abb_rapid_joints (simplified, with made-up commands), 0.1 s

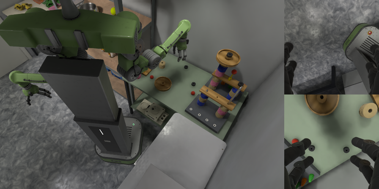R joints 40 -7 72 46 122 145 60, 419 -487 1009, -1 -1 -100, 93 37 -1, 69, tips 18 -42 146, 18 42 146, -18 42 147, -18 -42 147. L joints 102 -31 54 80 133 131 151, 12 508 889, 0 0 -100, 51 -86 0, 126, tips 18 74 147, 18 -74 147, -18 -74 147, -18 74 147. Torso joints 801. Base. Camera -546 -357 1942, 53 9 -84, 12 -99 -3
T_ROB_R: MoveAbsJ [40.3,-6.7,71.9,46.4,121.5,145.2,59.6], v10, fine, tool0;
T_ROB_R: g_MoveTo 68.6;
T_ROB_R: Set_thumb [18.4,-42.5,146.4];
T_ROB_R: Set_index [18.4,42.2,146.5];
T_ROB_R: Set_middle [-18.4,42.5,146.6];
T_ROB_R: Set_ring [-18.4,-42.4,146.6];
T_ROB_L: MoveAbsJ [102.5,-30.9,54.5,80.1,132.6,130.6,150.9], v10, fine, tool0;
T_ROB_L: g_MoveTo 126.1;
T_ROB_L: Set_thumb [18.4,74.0,146.6];
T_ROB_L: Set_index [18.4,-74.1,146.5];
T_ROB_L: Set_middle [-18.4,-74.1,146.5];
T_ROB_L: Set_ring [-18.4,74.1,146.5];
Set_torso [801.4];
Set_base [0.0,0.0,0.0];

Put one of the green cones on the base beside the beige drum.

T_ROB_R: MoveAbsJ [33.4,-3.2,69.5,45.0,122.6,144.5,58.7], v400, fine, tool0;
T_ROB_R: g_MoveTo 69.3;
T_ROB_R: Set_thumb [18.4,-42.8,146.4];
T_ROB_R: Set_middle [-18.4,43.1,146.6];
T_ROB_R: Set_ring [-18.4,-42.6,146.7];
T_ROB_L: MoveAbsJ [102.5,-30.9,54.5,80.1,132.5,130.7,150.8], v20, fine, tool0;
